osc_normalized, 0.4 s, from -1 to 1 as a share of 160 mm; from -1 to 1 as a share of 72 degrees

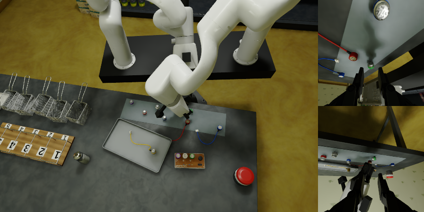R 297 -1 122, 67 5 -74, -7 100 0, 31. L 405 -6 63, -16 40 -90, -93 -36 0, 32. Camera 786 -53 801, -47 -8 -88, -2 100 -8

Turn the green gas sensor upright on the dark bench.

[0.025, 0.075, 0.007, 0.000, -0.024, 0.010, 0.31, 0.000, 0.003, 0.000, 0.000, 0.000, 0.000, 0.29]
